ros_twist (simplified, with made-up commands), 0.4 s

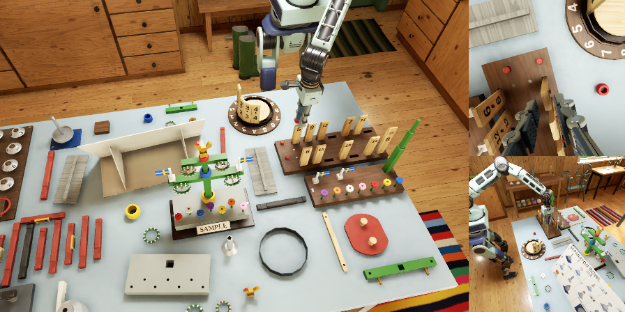R 605 -165 142, 0 0 -100, -100 1 0, 26. Base. Camera 1403 -585 1108, -57 12 -81, 20 98 0

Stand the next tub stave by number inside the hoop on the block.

twist: {linear: {x: 0.001, y: 0.001, z: -0.020}, angular: {x: 0.00, y: 0.00, z: 0.00}}
gripper: {position: 0.026}
cmd_vel: {linear: {x: 0.000, y: 0.000}, angular: {z: 0.000}}
